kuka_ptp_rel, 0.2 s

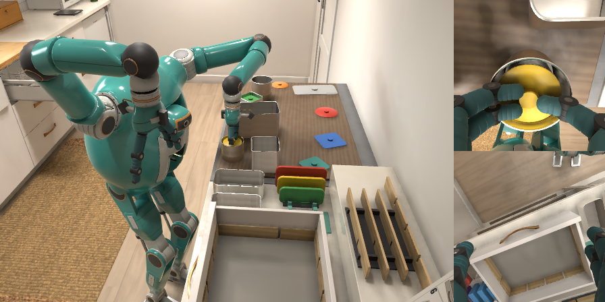R joints 1 146 9 81 -34 93 93, 385 -420 1239, 0 0 -100, 0 100 0, 126, tips 0 -75 146, 12 74 147, -12 74 147. L joints 96 65 -80 138 -88 79 22, 301 142 946, -1 -2 -100, 33 -94 1, 13, tips 0 16 129, 12 -14 131, -12 -14 131. Torso joints 473. Base. Camera 866 -981 1731, -39 74 -55, 89 45 -3

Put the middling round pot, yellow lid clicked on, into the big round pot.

L: PTP_REL {A1 -0.02, A2 -0.34, A3 -0.06, A4 -0.04, A5 -0.16, A6 -0.01, A7 0.30}
L: GRIP(0.0)
L: SET_thumb({thumb_x 0.0, thumb_y 2.9, thumb_z 1.9})
L: SET_index({index_x 0.0, index_y -2.1, index_z 1.1})
L: SET_middle({middle_x 0.0, middle_y -2.1, middle_z 1.2})
